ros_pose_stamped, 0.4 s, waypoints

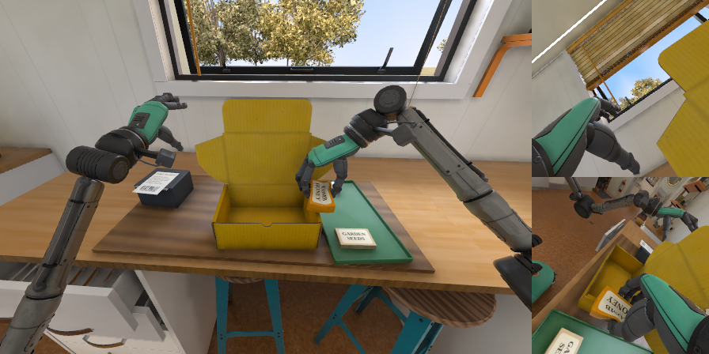R 533 -127 132, 0 1 -100, 7 100 1, 40, tips 15 18 125, 21 72 125, 4 73 125, -13 68 121, -28 69 109. L 662 222 250, 87 -15 -47, -46 7 -88, 96, tips 15 8 124, 21 -102 125, 4 -103 125, -13 -103 122, -27 -99 105. Base. Head 0 22. Camera 160 0 398, 86 0 -51, 0 -100 0
right_pose: {position: {x: 0.5332, y: -0.1266, z: 0.1324}, orientation: {x: -0.034, y: -0.999, z: -0.004, w: 0.002}}
right_gripper: {position: 0.0400}
right_thumb: {thumb_x: 0.0154, thumb_y: 0.0176, thumb_z: 0.1246}
right_index: {index_x: 0.0209, index_y: 0.0722, index_z: 0.1251}
right_middle: {middle_x: 0.0042, middle_y: 0.0731, middle_z: 0.1249}
right_ring: {ring_x: -0.0127, ring_y: 0.0683, ring_z: 0.1214}
right_little: {little_x: -0.0277, little_y: 0.0688, little_z: 0.1093}
left_pose: {position: {x: 0.6620, y: 0.2218, z: 0.2499}, orientation: {x: -0.554, y: 0.654, z: -0.394, w: 0.331}}
left_gripper: {position: 0.0957}
left_thumb: {thumb_x: 0.0151, thumb_y: 0.0084, thumb_z: 0.1242}
left_index: {index_x: 0.0211, index_y: -0.1021, index_z: 0.1254}
left_middle: {middle_x: 0.0040, middle_y: -0.1025, middle_z: 0.1253}
left_ring: {ring_x: -0.0125, ring_y: -0.1029, ring_z: 0.1216}
left_little: {little_x: -0.0273, little_y: -0.0993, little_z: 0.1050}
base: {forward: 0.0000, left: 0.0000, turn_left: 0.000}
head: {pan: -0.001, tilt: 0.392}

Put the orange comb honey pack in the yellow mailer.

right_pose: {position: {x: 0.5370, y: -0.0428, z: 0.1381}, orientation: {x: -0.104, y: -0.995, z: -0.005, w: 0.000}}
right_gripper: {position: 0.0380}
right_thumb: {thumb_x: 0.0151, thumb_y: 0.0200, thumb_z: 0.1242}
right_index: {index_x: 0.0210, index_y: 0.0720, index_z: 0.1250}
right_middle: {middle_x: 0.0041, middle_y: 0.0738, middle_z: 0.1250}
right_ring: {ring_x: -0.0126, ring_y: 0.0679, ring_z: 0.1216}
right_little: {little_x: -0.0276, little_y: 0.0686, little_z: 0.1093}
left_gripper: {position: 0.0960}
left_thumb: {thumb_x: 0.0152, thumb_y: 0.0088, thumb_z: 0.1244}
left_index: {index_x: 0.0211, index_y: -0.1024, index_z: 0.1255}
left_ring: {ring_x: -0.0126, ring_y: -0.1029, ring_z: 0.1215}
left_little: {little_x: -0.0281, little_y: -0.1024, little_z: 0.1032}
base: {forward: 0.0001, left: 0.0001, turn_left: 0.000}
head: {pan: -0.003, tilt: 0.393}
